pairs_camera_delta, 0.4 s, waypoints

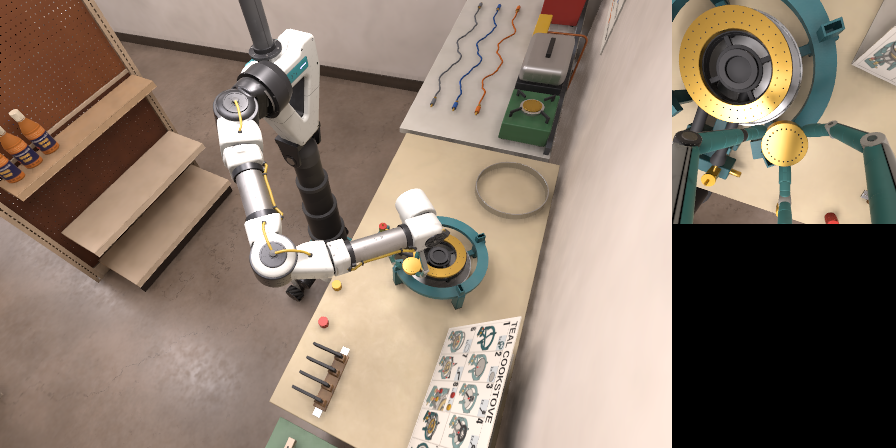R 230 125 1178, 14 56 82, -54 73 -41, 49, tips 0 -30 198, 27 16 199, -27 17 199. Base. Camera 1222, -14 -56 -82

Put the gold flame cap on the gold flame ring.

position x=+85 y=-52 z=+30 rotation rx=+0.0 ry=+0.2 rz=-0.2 grip=-14 thumb thumb_x=+0 thumb_y=+29 thumb_z=-9 index index_x=-38 index_y=-22 index_z=-16 middle middle_x=+38 middle_y=-26 middle_z=-17 | base forward=+0 left=+0 turn_left=+0.0
